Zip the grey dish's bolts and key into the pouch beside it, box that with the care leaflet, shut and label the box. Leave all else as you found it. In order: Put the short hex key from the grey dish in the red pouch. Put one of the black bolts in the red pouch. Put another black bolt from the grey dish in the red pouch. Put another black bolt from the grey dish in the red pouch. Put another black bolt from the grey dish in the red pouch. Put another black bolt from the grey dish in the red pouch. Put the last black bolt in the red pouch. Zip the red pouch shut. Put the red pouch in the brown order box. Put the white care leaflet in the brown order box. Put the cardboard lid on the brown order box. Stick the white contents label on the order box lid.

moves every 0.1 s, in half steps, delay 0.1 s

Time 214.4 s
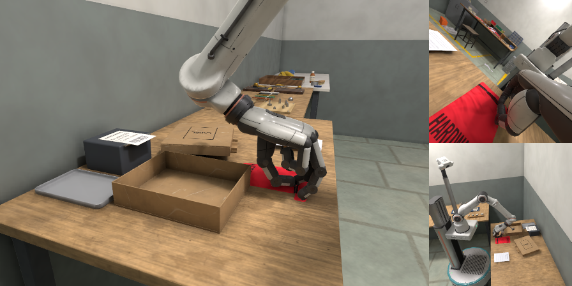C519 R545569380524597490595475483000t522558654i527573656m509564589r483574670l469559572e561440358

Rr499503503
Rr498504504
R505512498504502500500r498505504
R504512500502512501500r498506504
R506512501499522502500r499509505
R507512503499528502500r500510505
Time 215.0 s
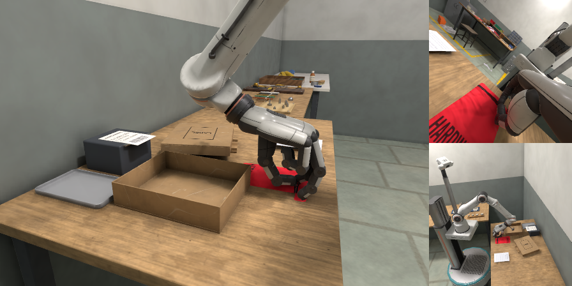C519 R545569381523597488594475477000t522558654i527573656m509564589r482575671l469559572e562440361

R507512503500528500500r501510505
R508514502500528500500r501509504
R508514502499526502500
R506512501500518500500r499503503
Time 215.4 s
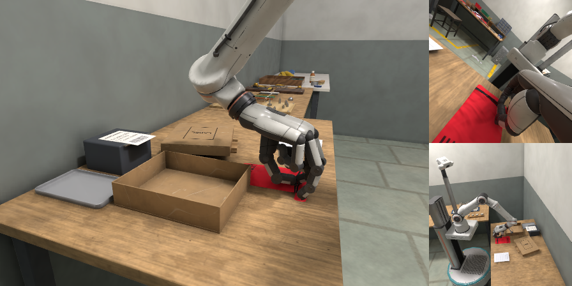C519 R546569381519596480588475459000t522558654i527573656m509564589r483581673l469559572e565441366

R504512500r498499502
Rr498495501
Rr498492500
Rr499496500
